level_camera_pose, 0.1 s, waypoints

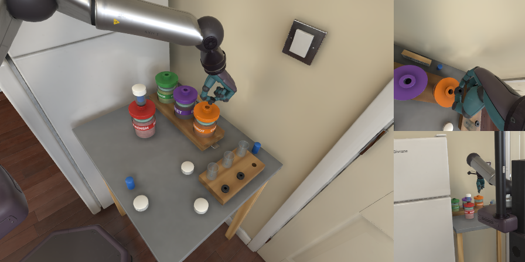R 79 456 540, -26 96 -12, 87 29 41, 9, tips 18 30 107, 18 62 109, 6 45 63, -10 42 56, -22 42 51. Camera 630, 5 74 67, 100 -7 0
R520614385474596488587529541009t500500500i500500500m500500500r500500500l500500500

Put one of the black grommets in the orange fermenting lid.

R518616387473596487586529541000t501508496i502488494r500500501l501499501
